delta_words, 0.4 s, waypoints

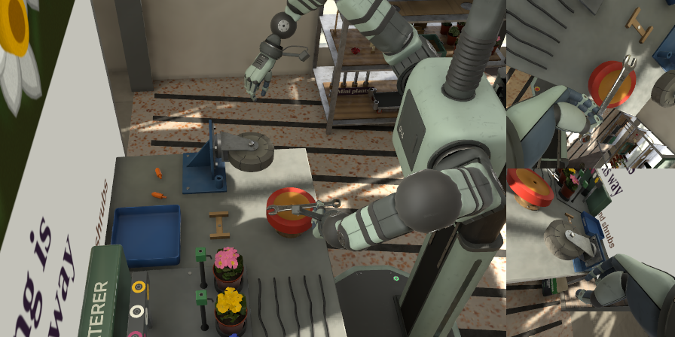R 30 922 1171, -1 100 1, -71 0 -70, 11, tips 13 23 105, 13 56 105, 5 37 62, -8 34 55. L 168 944 787, 2 15 99, 6 -99 15, 0, tips 14 -33 104, 19 -46 105, 6 -43 105, -8 -36 47. Base. Camera 1082, 1 72 69, 100 -2 0

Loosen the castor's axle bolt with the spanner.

R right 0 tipaway 0 open 1t500500500i500500500m501500500r500500500 L left 13 up 1 away 96 cw 4 tipleft 2t499487495i499508497m499504498r500499499 B500500500
